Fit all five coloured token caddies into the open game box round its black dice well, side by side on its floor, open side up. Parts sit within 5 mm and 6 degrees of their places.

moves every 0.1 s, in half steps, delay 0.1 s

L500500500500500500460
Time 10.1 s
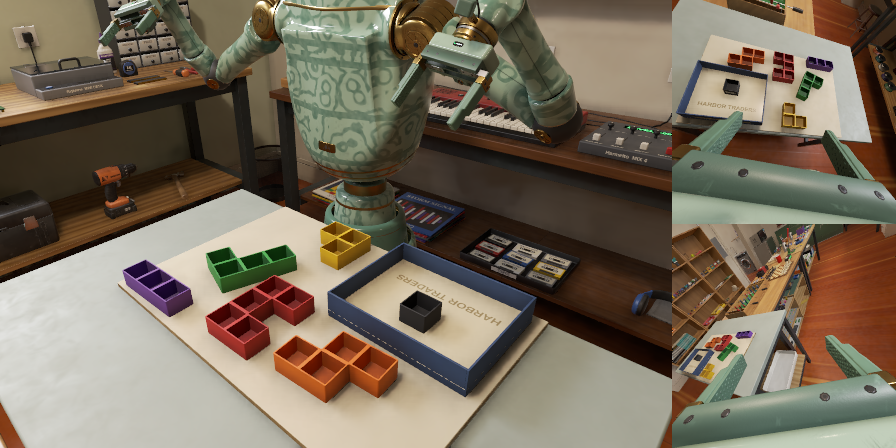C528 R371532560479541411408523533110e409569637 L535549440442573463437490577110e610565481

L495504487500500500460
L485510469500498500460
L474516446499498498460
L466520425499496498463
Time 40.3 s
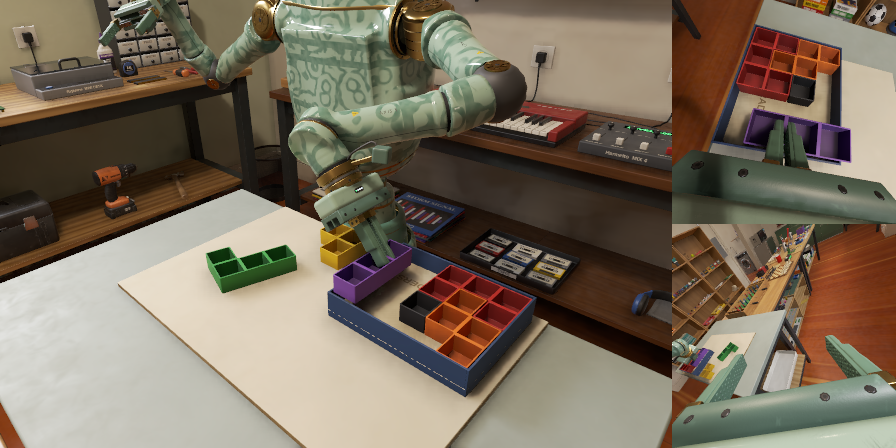C528 R371532560479542412408523533110e409569637 L522596403547576456432499426004e565542441

L498510501
L496510501
L498510501
L498510501
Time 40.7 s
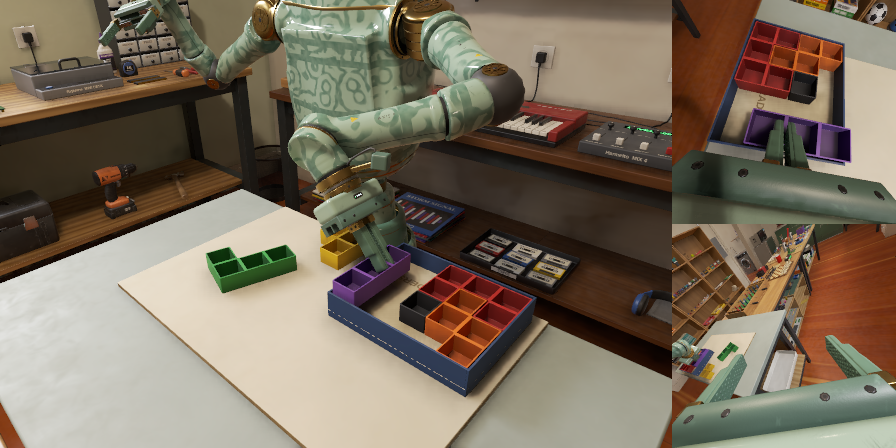C528 R371532560479542412408523533110e409569637 L522599403547576456432499426004e564543441

L496510501
L496510501
L498510501
L498510501
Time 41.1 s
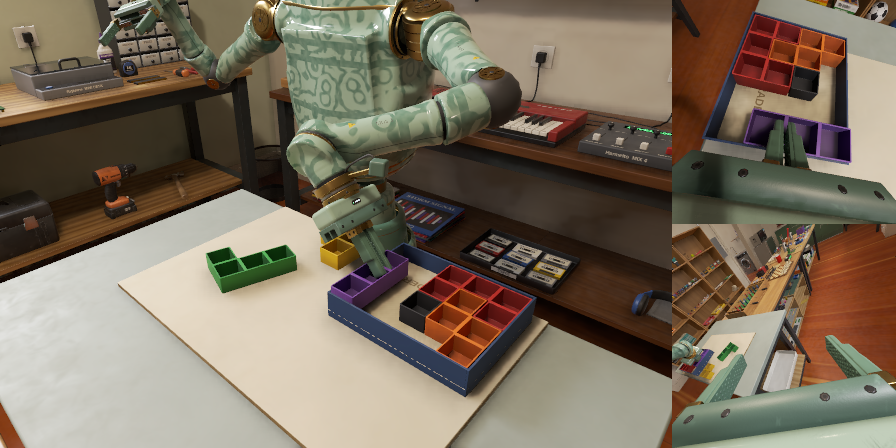C528 R371532560479542412408523533110e409569637 L521601403547576456433499426004e563544441

L498510501
L501510502
L501506502
hold
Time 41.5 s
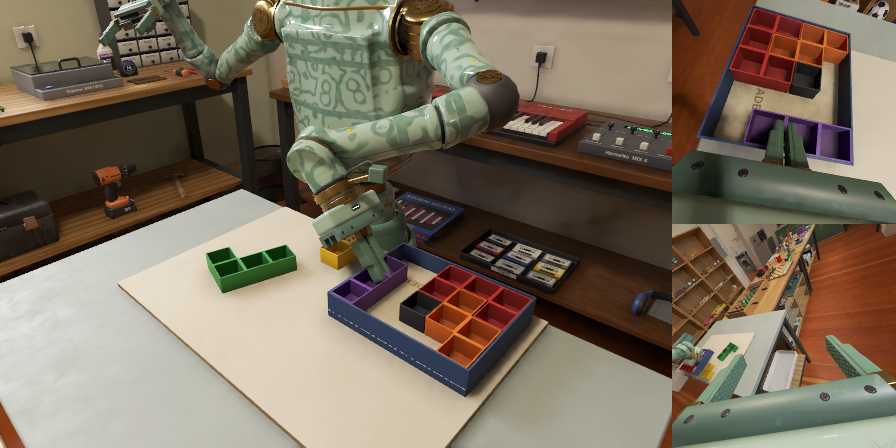C528 R371532560479542412408523533110e409569637 L521603403547576456433499426004e563545441

hold
L498500501500500500524
hold
hold
hold
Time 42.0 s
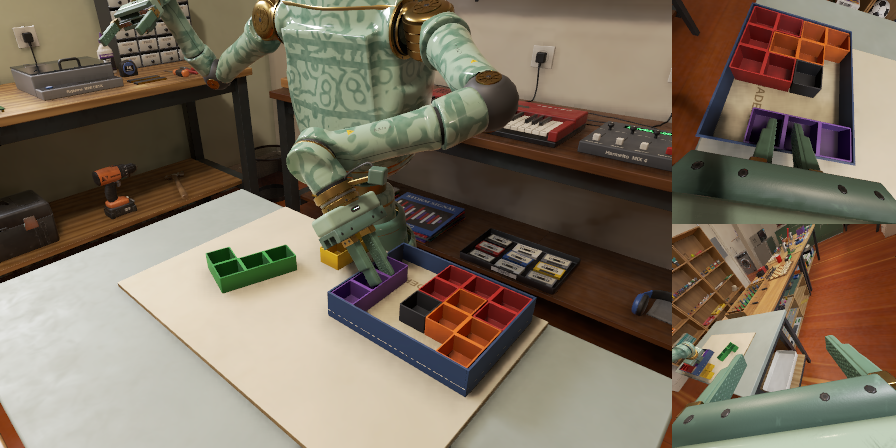C528 R371532560479542412408523533110e409569637 L521604403547576456433499426028e562545441

hold
hold
L497480503
L493458509
L486442523504500505500
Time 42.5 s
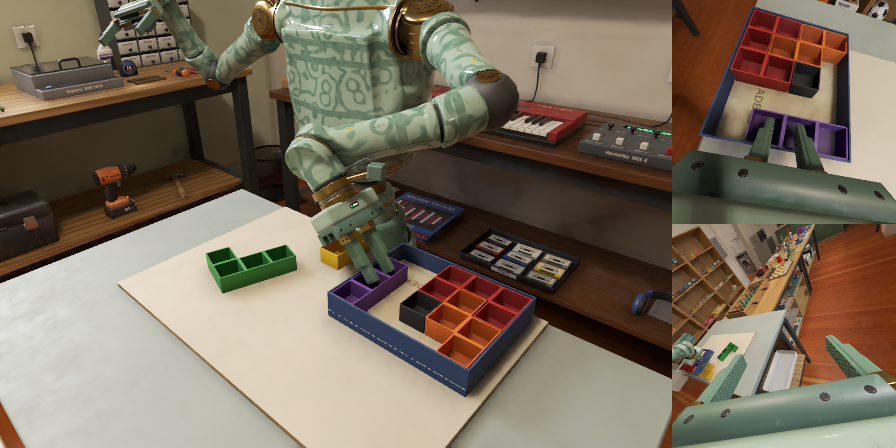C528 R371532560479542412408523533110e409569637 L520599404547576456433499426028e563543441

L476434538507500508500
L467444558514500514500
L461464576517500517500
L462486587
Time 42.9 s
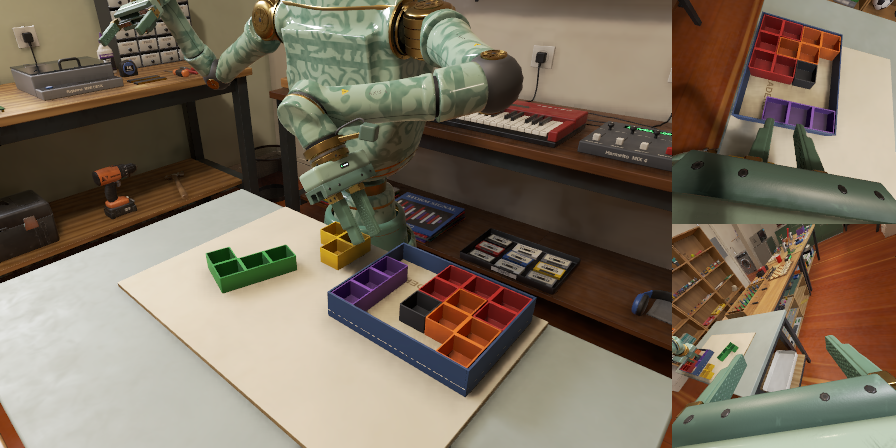C528 R371532560479542411408523533110e409569637 L513588416539584463432499426028e562536440

L462504588499500498500
L468518575491500489500
L477526556487500484500e423476496
L489528537488500486500e437480499
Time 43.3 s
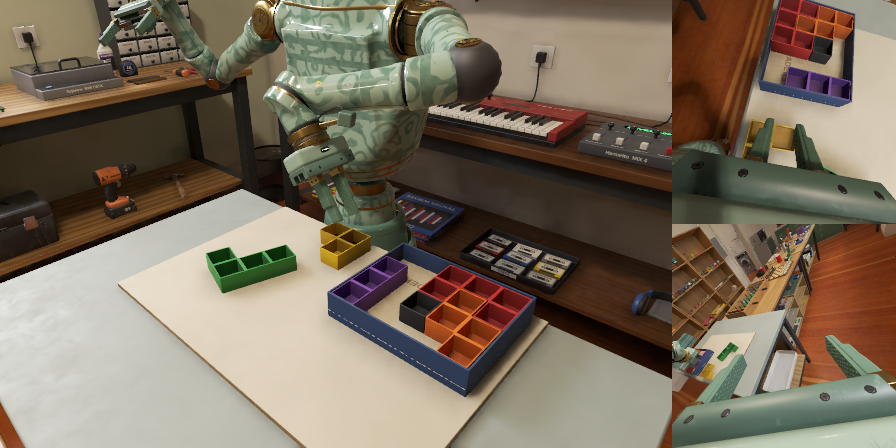C528 R371532560479542412408523533110e409569637 L506591432544580458432499427028e549531438

L497526519492498490500e458494502
L501520508
L503512501500500500500
hold
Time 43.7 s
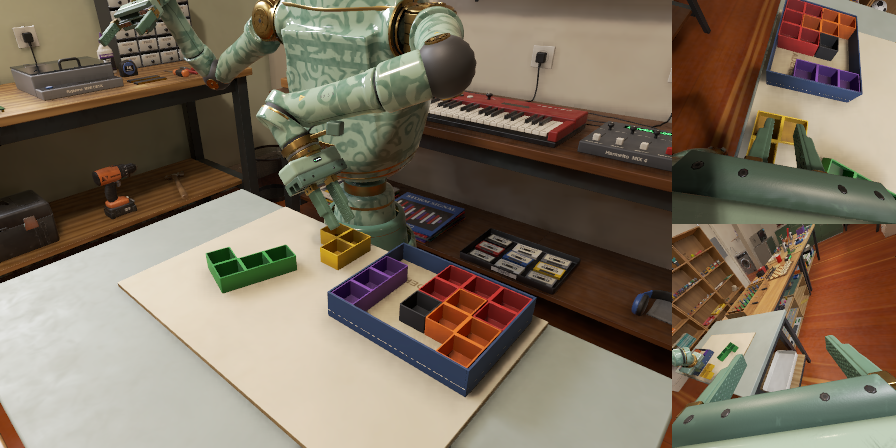C528 R371532560479542411408523533110e409569637 L506596434548576456432499426028e544531439

L502502499
hold
hold
hold
L504516499
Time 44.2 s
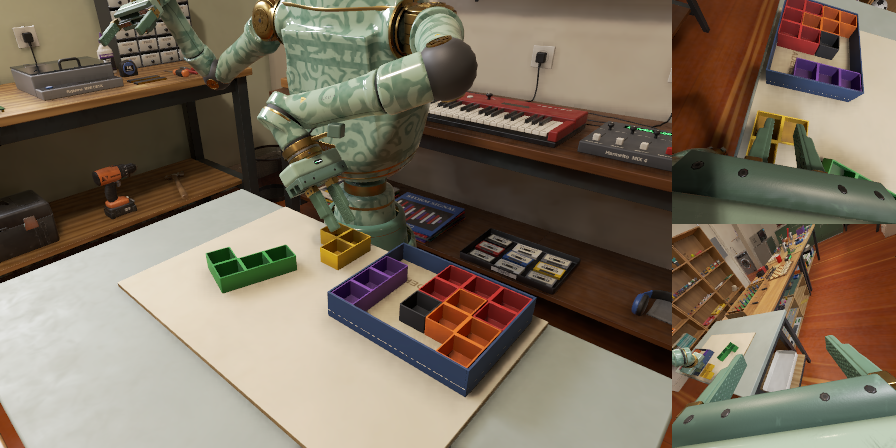C528 R371532560479542411408523533110e409570637 L506596434547576456432499426028e544532439

L507534495
L510542492
L508538493
L507528495
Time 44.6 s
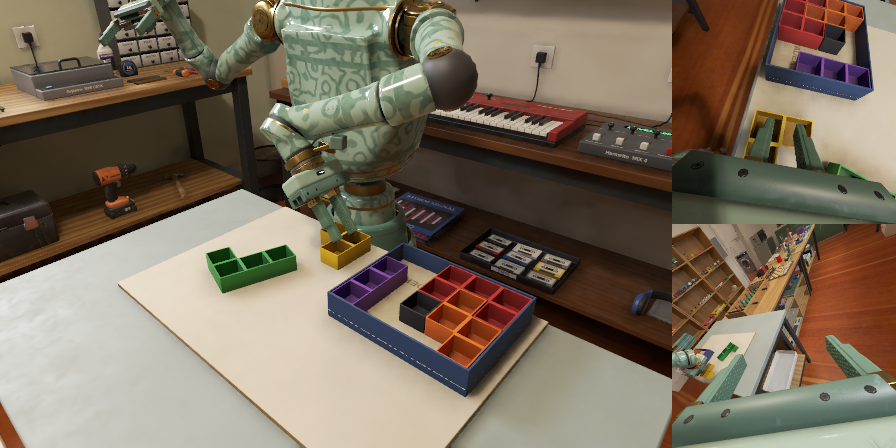C528 R371532560479542412408523533110e409570637 L507603432548576456432500426028e546538439

L505516496
L502506499
hold
hold
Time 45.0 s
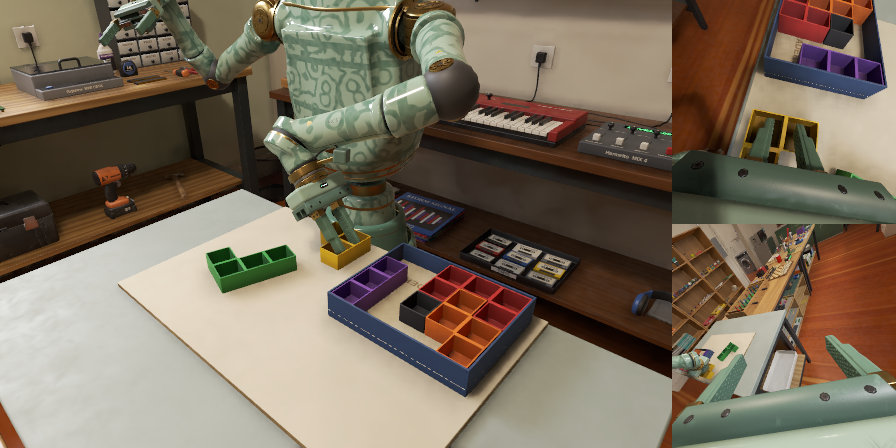C528 R371532560479542411408523533110e409570637 L508606432548576456432499426028e546540439

L501500502500500500472
hold
hold
hold
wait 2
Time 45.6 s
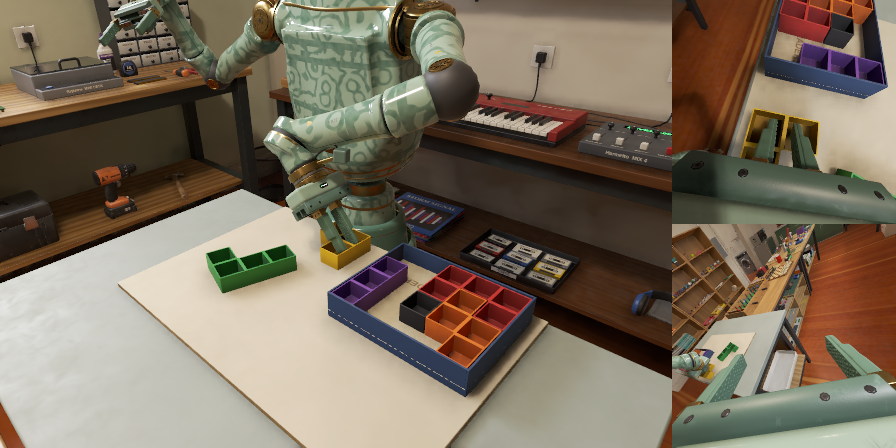C528 R371532560479542411408523533110e409570637 L508607432548576456432499426004e546540439

hold
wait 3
L500478500
L502456499
L507436495501500502500
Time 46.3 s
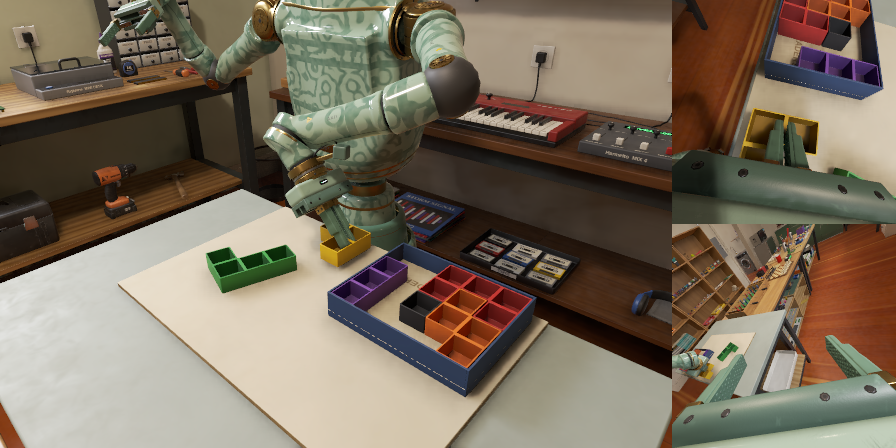C528 R371532560479542411408523533110e409570637 L508600432547576456432499427004e547536439

L513424488504500505500
L527428472511498511500
L544442454514498514500
L559464442514500514500
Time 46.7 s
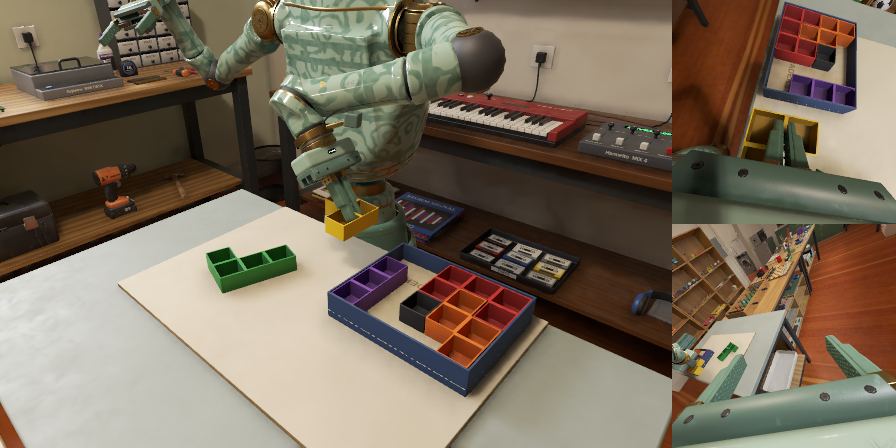C528 R371532560479541411408523532110e409570637 L513588426541583462433500426004e560528439

L563482438508502510500
L566494435501500502500
L570504433493500492500
L565516437486500486500
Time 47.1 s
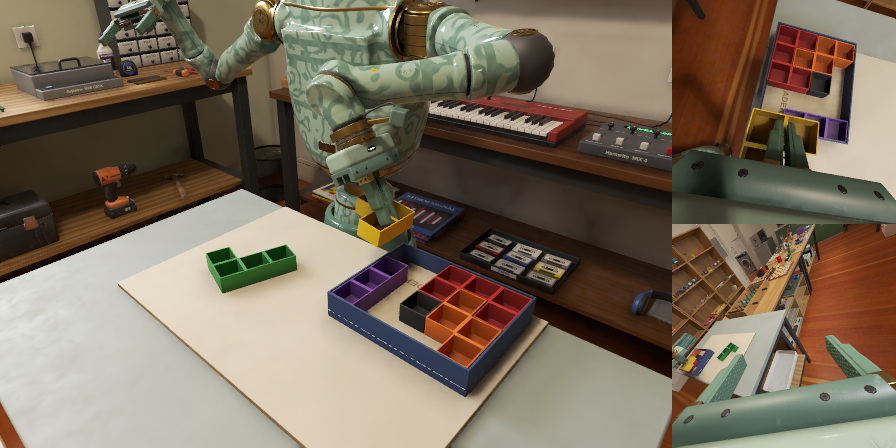C528 R371532560479541411408523532110e409570637 L528586412540584464432500426004e576531442

L554522446483500485500
L537526464486500486500
L522526480
L508520493497502497500
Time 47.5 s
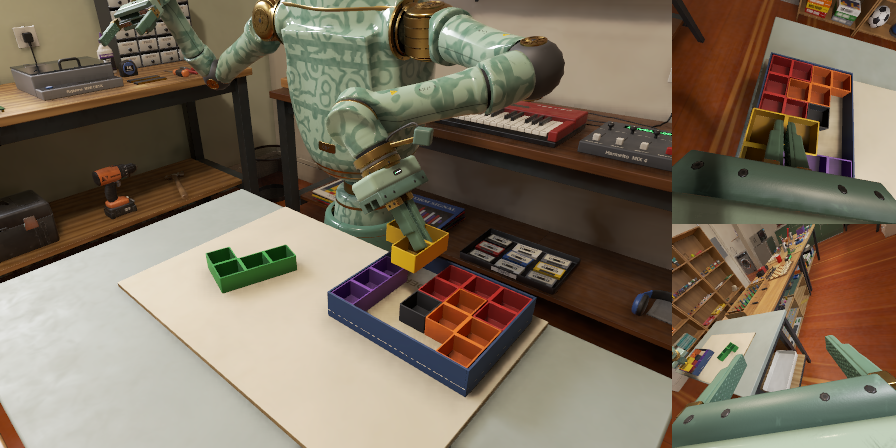C528 R371532560479542411408523533110e409570637 L537591404547577457433500426004e579534444

L502510499
L499506503
hold
L500500500
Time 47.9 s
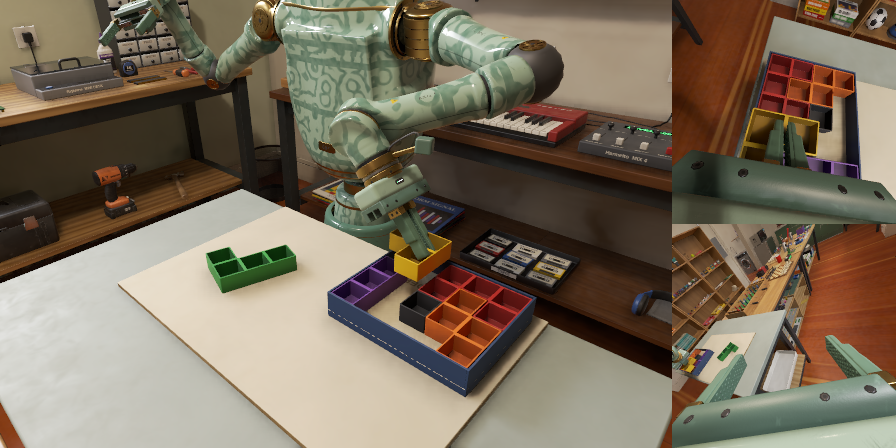C528 R371532560479542411408523533110e409570637 L537593404547576456432499427004e579535444

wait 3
L501502502
L501506502500498500500
L499508503
L499510503
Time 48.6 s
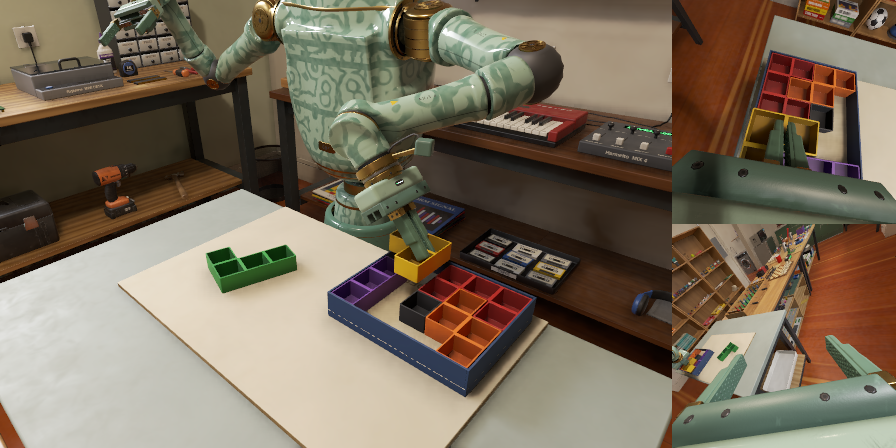C528 R371532560479542411408523533110e409570637 L537594404547576456433499426004e578535443

L501510502
L501508502
L501508502
L500510500
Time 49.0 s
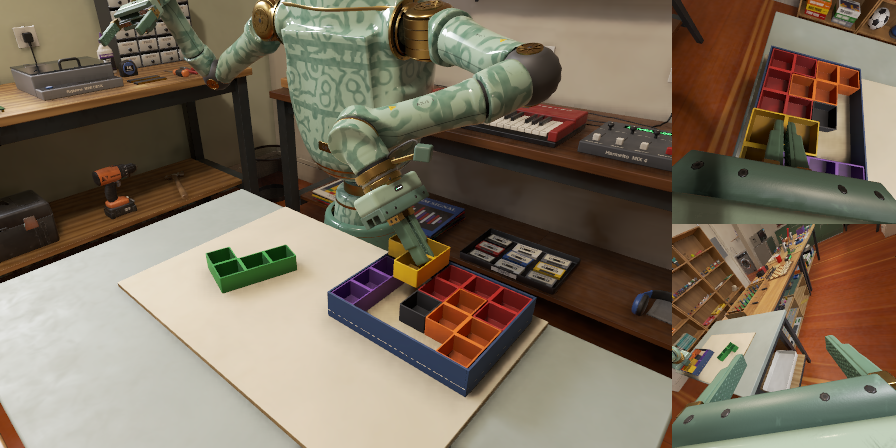C528 R371532560479542411408523533110e409570637 L537596404547576456433499426004e578536443

L500512500
L501510502
L501510502
L501510502500498500500
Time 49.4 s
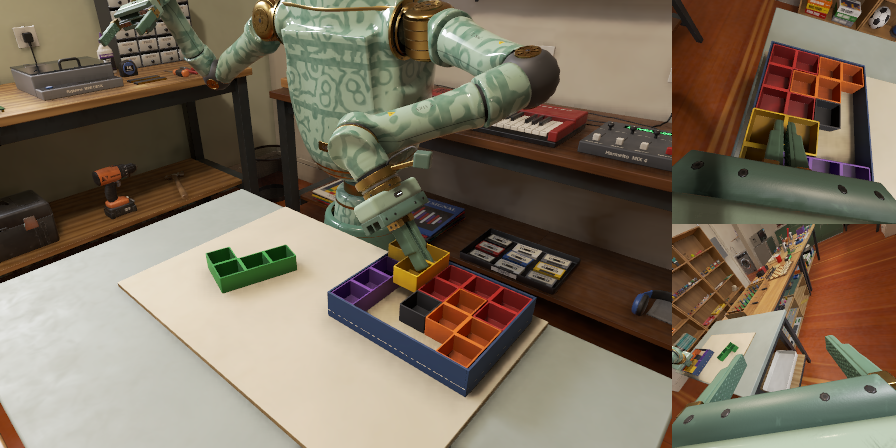C528 R371532560479542411408523533110e409570637 L537599404547576456433499426004e578537443

L501510502
L501510502
L503510501
L503510501
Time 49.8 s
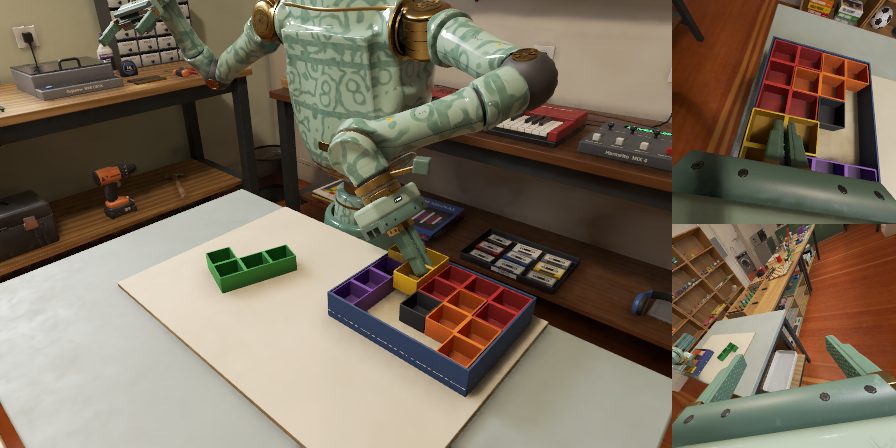C528 R371532560479542411408523533110e409570637 L537601404548576457433500426004e577538443

L500510500
L500510500
L501506502
L501502502
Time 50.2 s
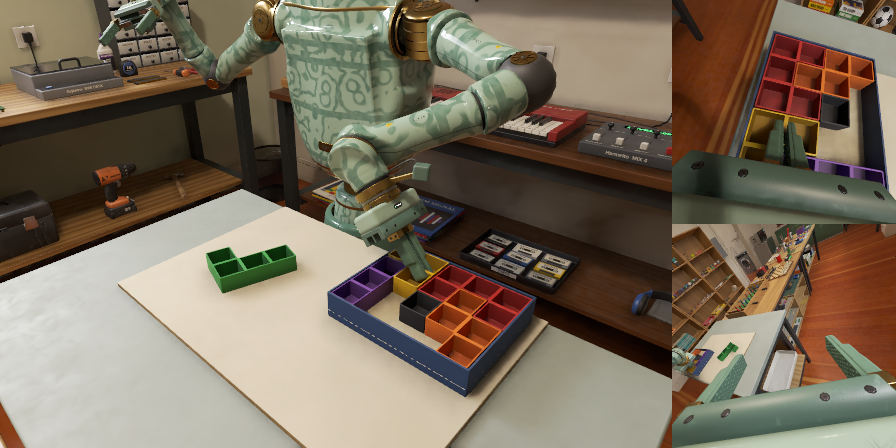C528 R371532560479542412408523533110e409570637 L537604404548576457433500425004e577539443

hold
hold
L500500500500500500524
hold
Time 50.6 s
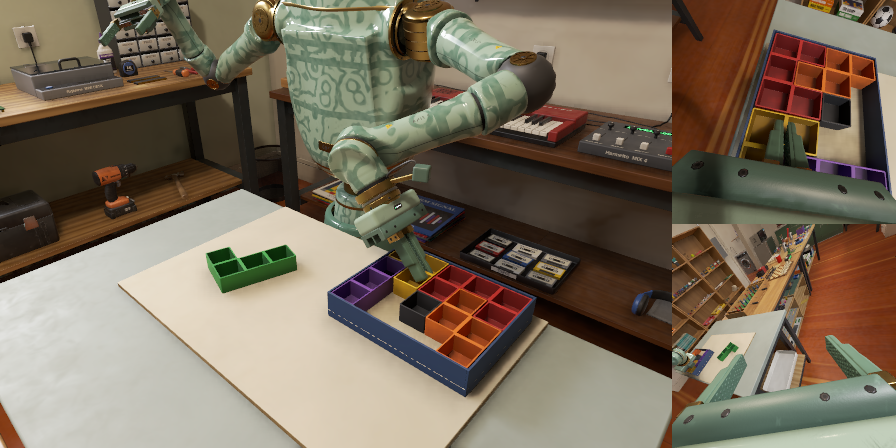C528 R371532560479542411408523533110e409570637 L537604404548576456433500426021e576539443

hold
hold
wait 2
L496478506
L489454509
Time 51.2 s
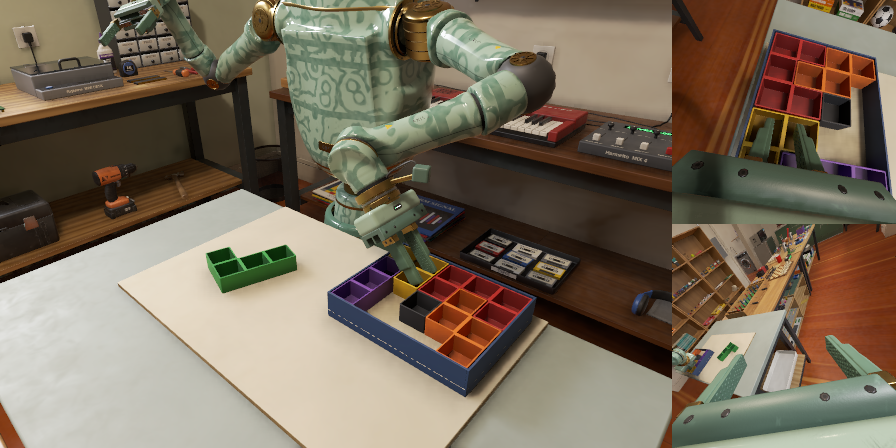C528 R371532560479542412408523533110e409570637 L537602405548576456433500426028e577538443

L468440506499502498500
L445438503497504499500
L420454493497506497500
L402474486496508495500
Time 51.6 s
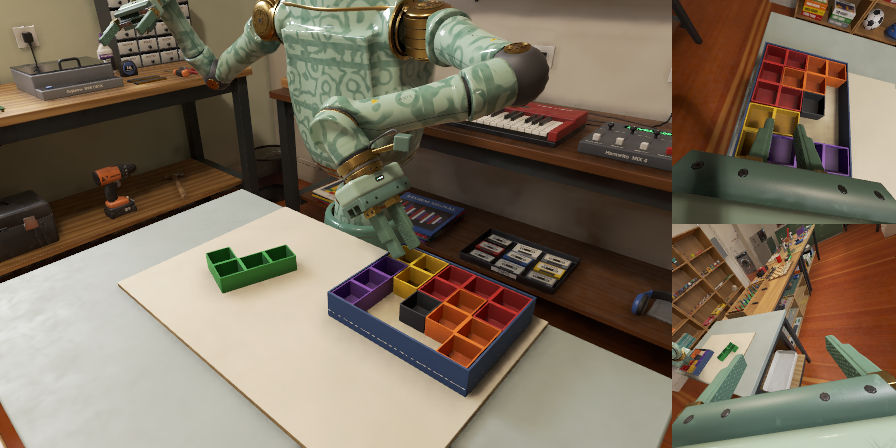C528 R371532560479542411408523533110e409570637 L525590405547575454431499428028e568535440

L393488485496512495500
L392496488494512496500
L390500495494512496500
L391502503494514496500
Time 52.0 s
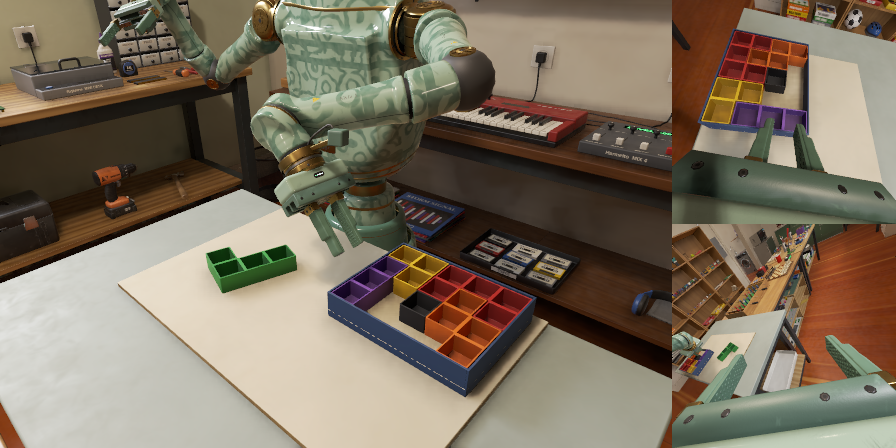C528 R371532560479542412408523533110e409569637 L502589402546571448425500433028e546536439

L394502515491516495500
L396502527491516495500
L400502540492514497500e412518529
L406504551492514497500
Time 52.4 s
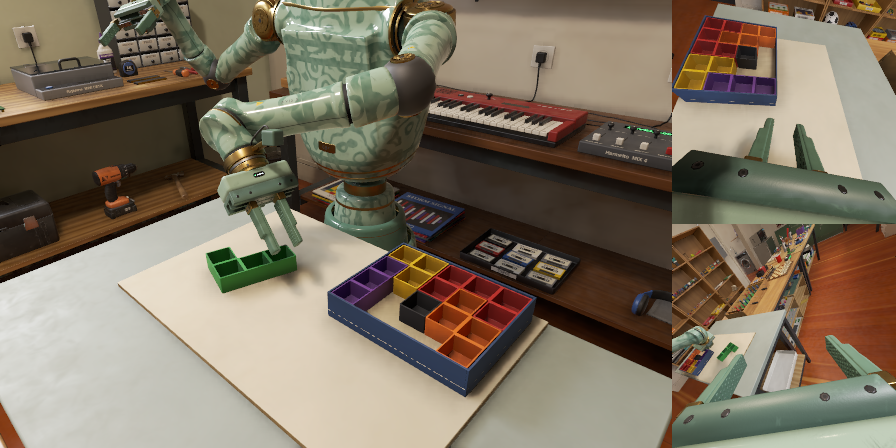C528 R371532560479542412408523533110e409569637 L479589406543566439419500442028e525539444

L417510555494514496500
L432512551495514498500
L454518536495510498500
L475522519497506499500
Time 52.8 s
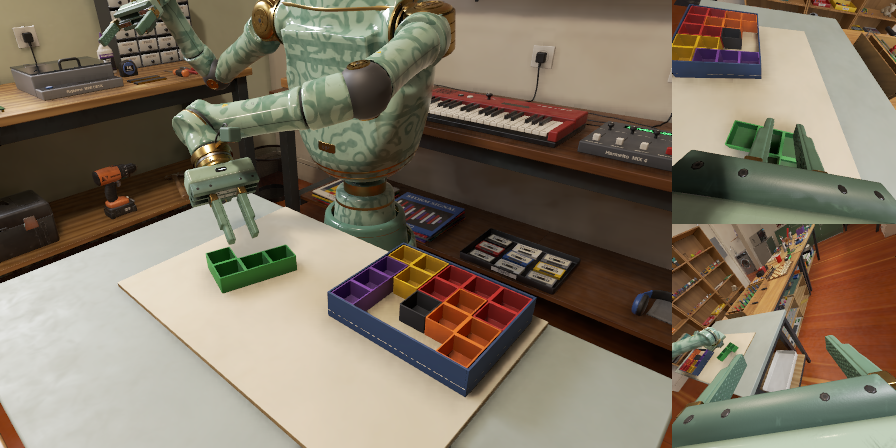C528 R371532560479542412408523533110e409569637 L463592416539562432414500449028e512542451

L490520508
L500512500
hold
L502502499
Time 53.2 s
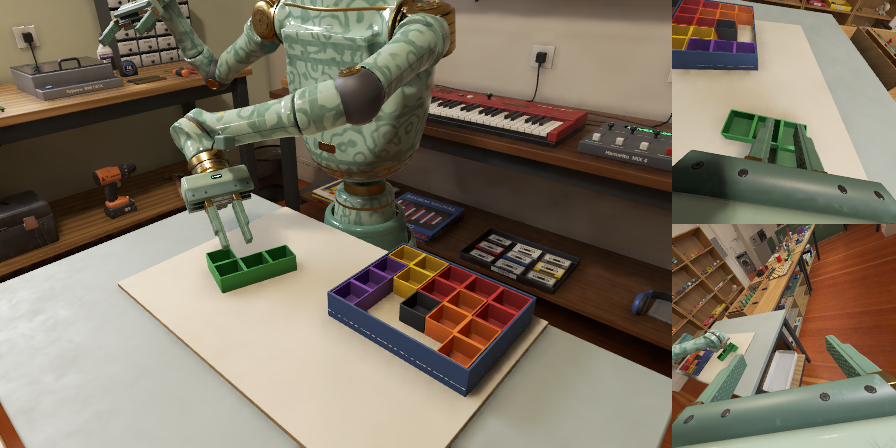C528 R371532560479542411408523533110e409570637 L462595417539562432413500451028e511544452

hold
hold
hold
L504516494498500501500
L506532489
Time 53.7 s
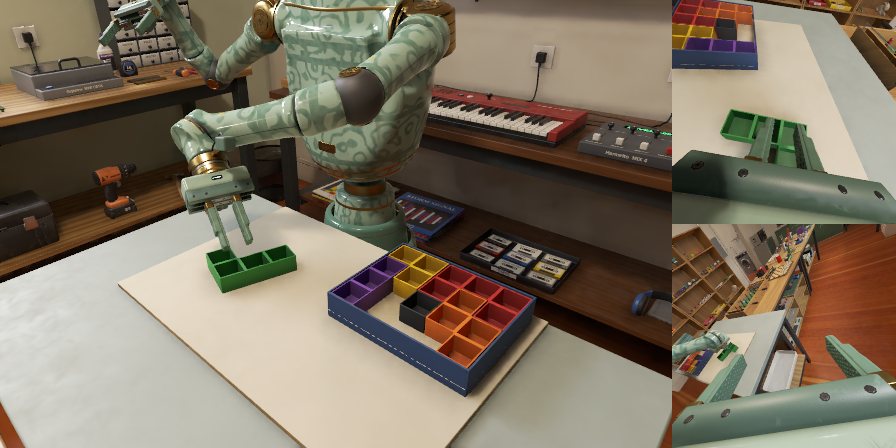C528 R371532560479542411408523533110e409569637 L462595417538562432413499451028e511545452

L507540486
L508538488
L505528491
L504518494
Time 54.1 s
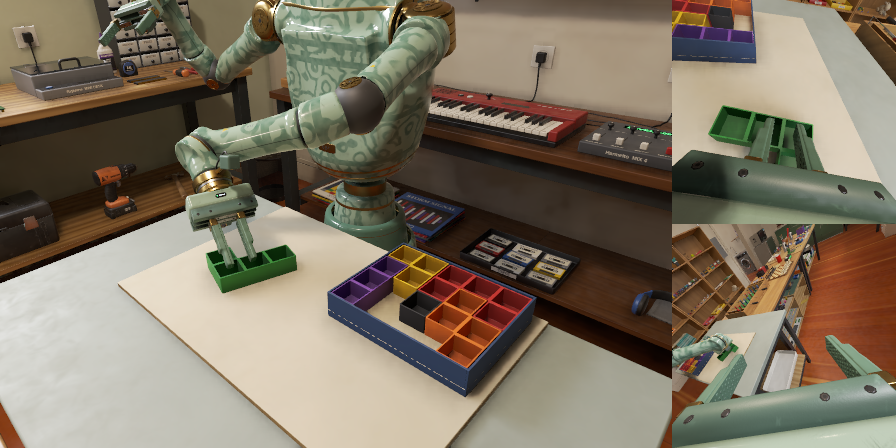C528 R371532560479542411408523533110e409570637 L464604414539562431413499450028e511550453

hold
hold
hold
L501498502500500500472
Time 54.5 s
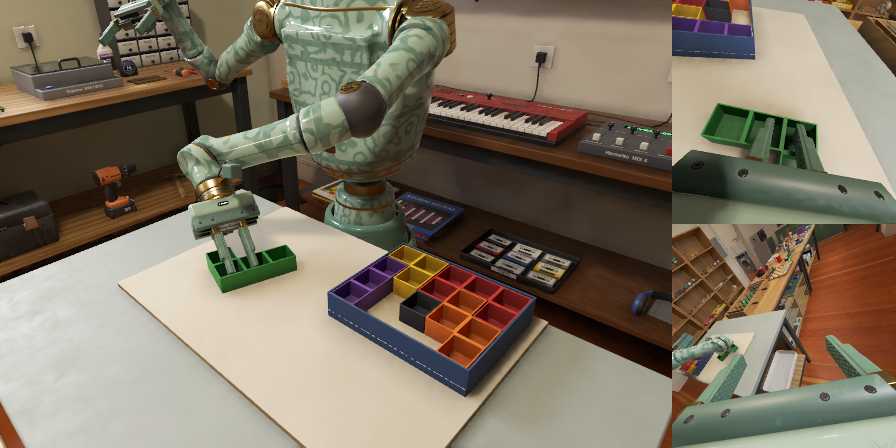C528 R371532560479542411408523533110e409570637 L464605413538562431413499451028e511550453

hold
hold
hold
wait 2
L500478500
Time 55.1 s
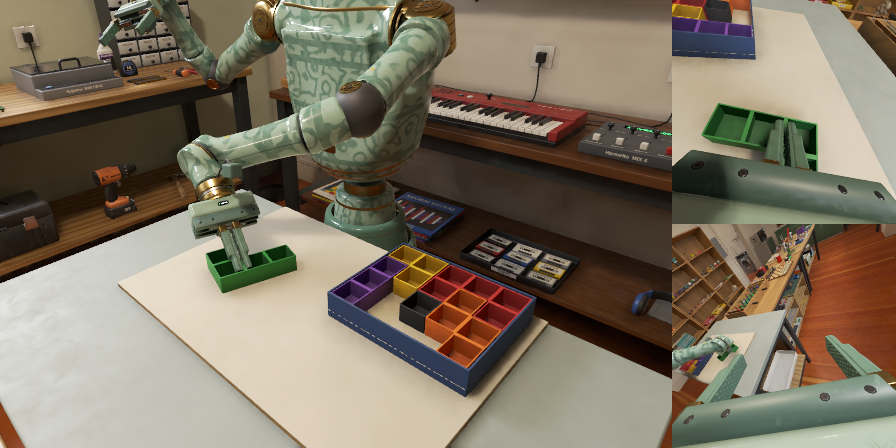C528 R371532560479542411408523533110e409570637 L464605414538562431413499451004e511550453

L502452499
L509430494500504500500
L516422487500510500500
L531434475500520500500
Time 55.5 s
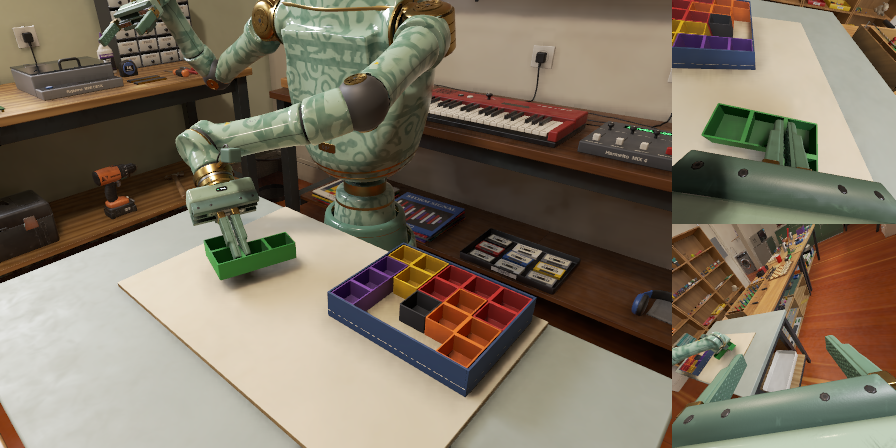C528 R371532560479541411408523532110e409570637 L465594413536562430412499453004e516543449

L547456466500530500500
L556478462500534500500
L555490461500534500500
L553496461500536500500
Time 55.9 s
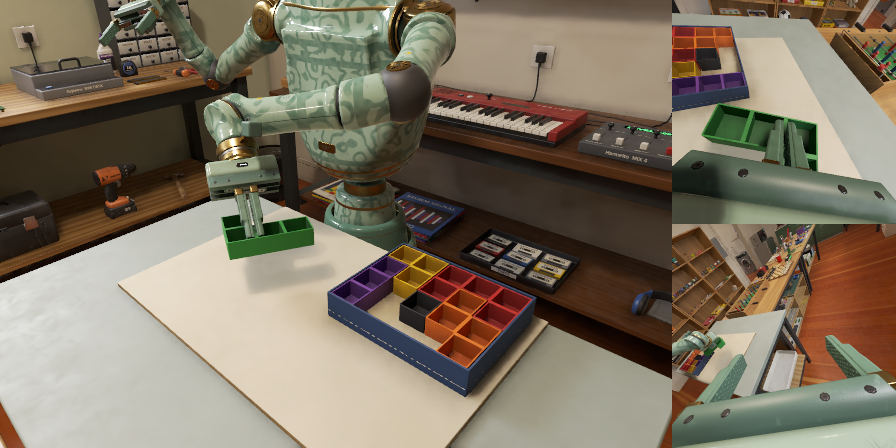C528 R371532560479541411408523532110e409570637 L475586406520562425404499473004e537541441

L552498464498536501500
L555498465498536501500
L555498465499536498500
L552498464499536498500
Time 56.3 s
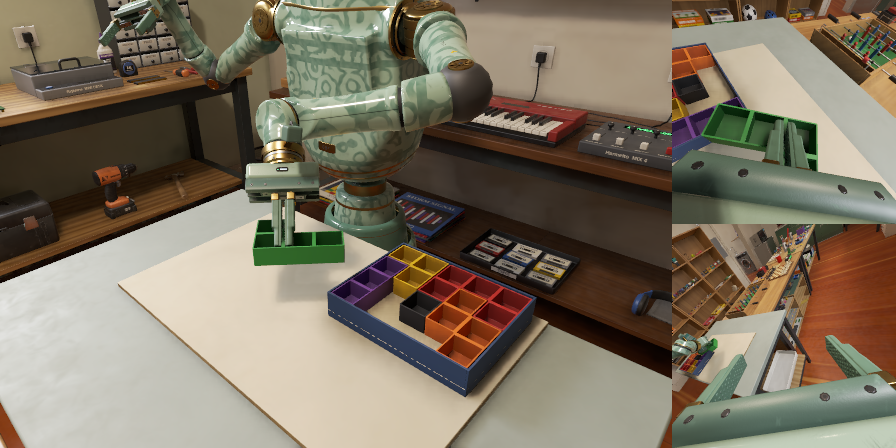C528 R371532560479541411408523532110e409570637 L487586398499562422400499500004e560539440

L553498466500536500500
L553498466500536500500
L554498468500536500500
L554498468500536500500
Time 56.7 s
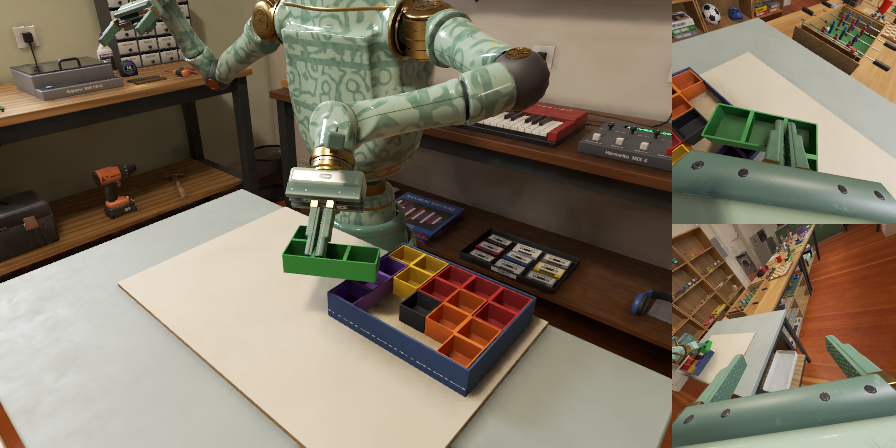C528 R371532560479541411408523532110e409570637 L498586391479563425404500526004e580536444

L554500468500536500500
L554500468500536500500
L553502470500536500500
L550506474500534500500
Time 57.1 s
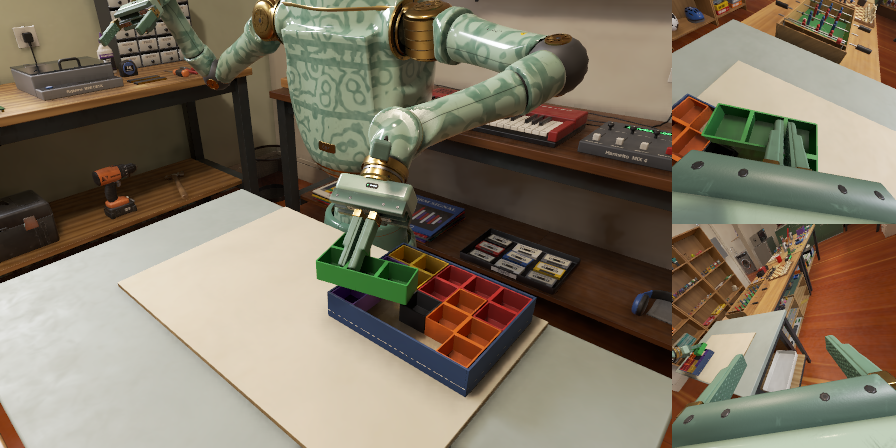C528 R371532560479541411408523532110e409570637 L510587384460563433414500551004e595532452

L544510476500528500500
L531516481500520500500
L519520488497512499500
L509518496499506498500
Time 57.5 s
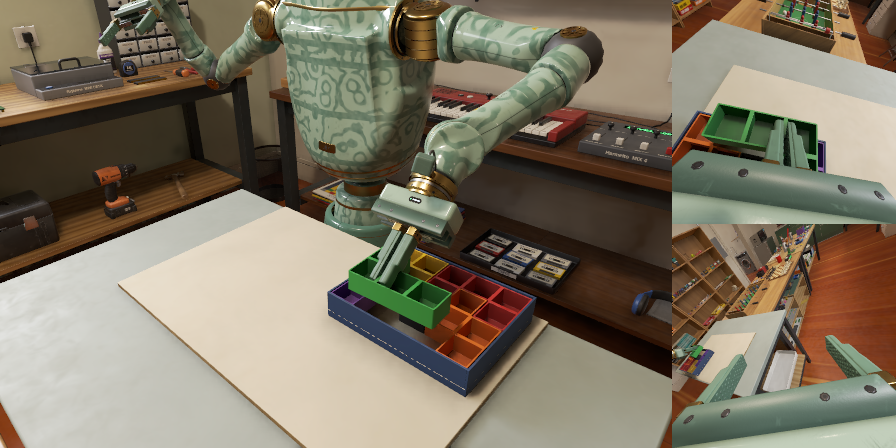C528 R371532560479542411408523533110e409570637 L518590379448563442425499566004e598532454

L503512501
hold
L500502500
hold
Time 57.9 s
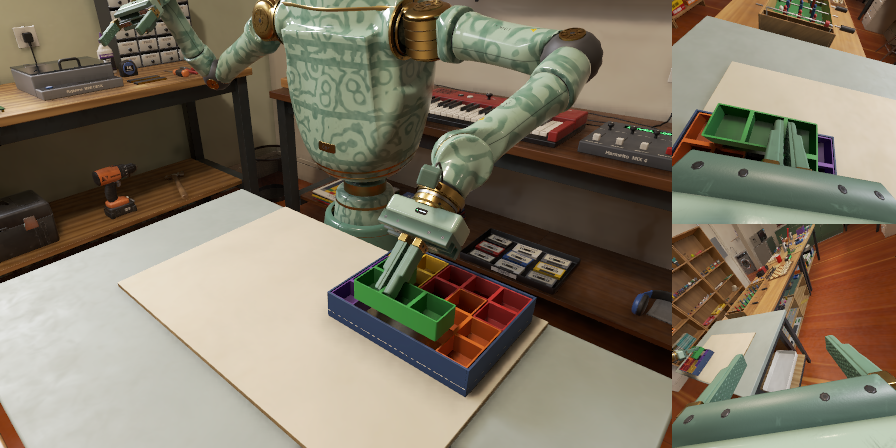C528 R371532560479542411408523533110e409570637 L519592379448563443426500567004e598532454

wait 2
L501500502
L499506503
L499510503
L501510502
